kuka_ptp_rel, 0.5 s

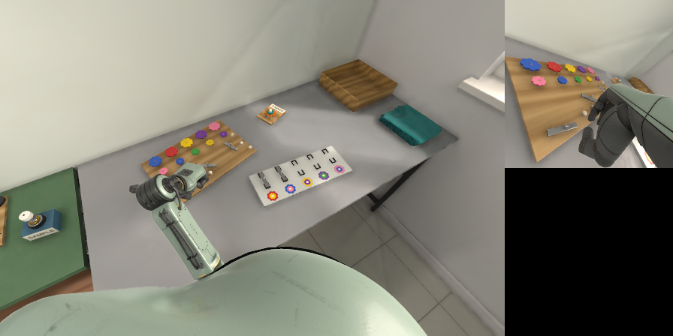R joints -64 8 120 -35 -101 41, 386 386 53, 8 1 -100, 99 13 8, 5, tips 22 39 129, 24 74 131, 8 53 89, -13 48 79. Torso joints 570. Base. Head 24 54. Camera 97 30 741, 54 24 -81, 41 -91 0

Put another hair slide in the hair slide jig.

PTP_REL {A1 -6.12, A2 3.58, A3 -6.80, A4 -6.27, A5 -4.63, A6 11.79}
GRIP(5.5)
